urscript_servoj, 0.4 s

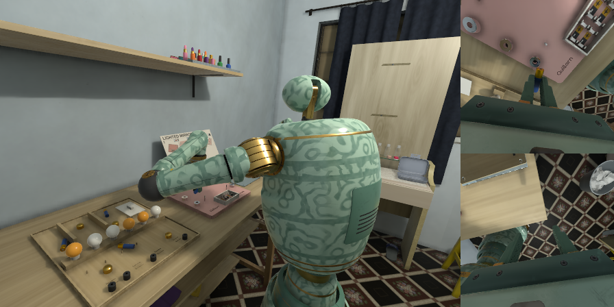R joints 75 60 -51 117 138 -140 85, 459 -307 145, 1 -1 -100, 34 -94 1, 61. L joints 65 57 -48 127 134 -141 62, 419 270 109, -1 1 -100, -80 -60 0, 13. Torso joints 230. Base. Camera -353 656 500, 79 -56 -26, -57 -82 5
servoj([1.3082, 1.0467, -0.8842, 2.0394, 2.4021, -2.4476, 1.4884]) # right
rq_move(114) # right
servoj([1.1379, 0.9991, -0.8302, 2.2146, 2.3461, -2.4640, 1.0838]) # left
rq_move(225) # left
set_torso([0.230])
set_base([0.000, 0.000, 0.0000])

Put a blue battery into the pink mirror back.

servoj([1.3082, 1.0479, -0.8825, 2.0395, 2.4033, -2.4469, 1.4870]) # right
servoj([1.3735, 0.6726, -1.1299, 2.1746, 2.3144, -2.4171, 1.2026]) # left
rq_move(255) # left
set_base([0.000, 0.000, 0.0002])
